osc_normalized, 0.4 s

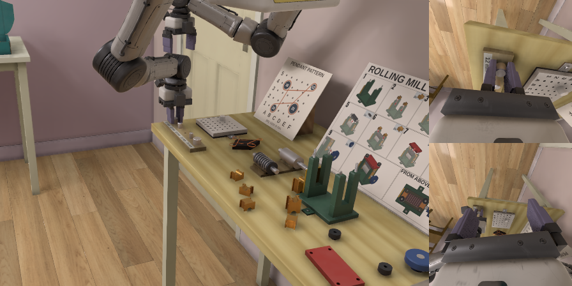R 512 -161 1019, 0 0 -100, 0 -100 0, 94. L 367 -18 830, 0 0 -100, -34 -94 0, 19. Base. Camera -666 905 1342, 62 -68 -39, -72 -69 6

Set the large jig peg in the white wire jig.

[0.000, 0.000, 0.000, 0.000, 0.000, 0.000, -1.00, -0.067, -0.050, 0.218, 0.000, 0.000, 0.000, 1.00, 0.000, 0.000, 0.000]
